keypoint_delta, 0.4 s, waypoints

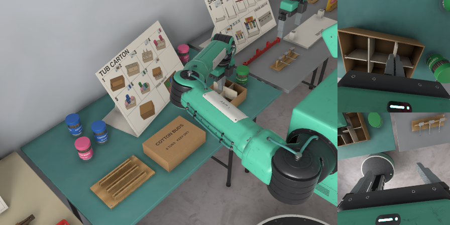R 407 719 1200, 0 100 0, 71 0 71, 110. L 158 962 1171, 1 100 0, 69 -1 72, 2. Base. Camera 1028, -4 68 73, 100 7 0

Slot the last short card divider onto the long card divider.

R500500500501500500501500500 L500519502497500494503500500 B500500500
